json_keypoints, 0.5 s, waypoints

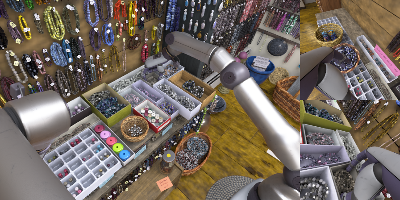R 724 -260 46, 4 -3 -100, 76 65 1, 26, tips 13 16 137, 26 85 138, 6 32 79, -11 28 71. L 558 339 256, 42 -36 -83, -12 -93 34, 106, tips 17 12 136, 28 -115 137, 6 -116 138, -18 -116 134. Camera 186 335 725, 47 -51 -72, -70 -71 5
{"right": {"points": [719.4, -256.5, 166.3, 706.6, -275.4, 46.2, 741.6, -245.4, 46.6], "thumb": [12.9, 16.1, 136.7], "index": [25.6, 85.4, 138.4], "middle": [5.5, 32.0, 79.4], "ring": [-11.0, 27.8, 70.6]}, "left": {"points": [507.7, 382.1, 355.4, 550.8, 280.4, 276.9, 566.0, 397.5, 234.1], "thumb": [16.5, 12.1, 135.7], "index": [28.4, -114.9, 137.3], "middle": [5.5, -115.6, 137.8], "ring": [-17.6, -116.1, 133.8]}}

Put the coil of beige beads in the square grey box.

{"right": {"points": [719.4, -256.6, 166.2, 704.9, -277.0, 46.1, 743.3, -244.0, 46.6], "thumb": [14.1, 12.2, 135.7], "index": [25.6, 87.5, 138.4], "middle": [5.5, 32.0, 79.6], "ring": [-11.0, 27.7, 70.6]}}
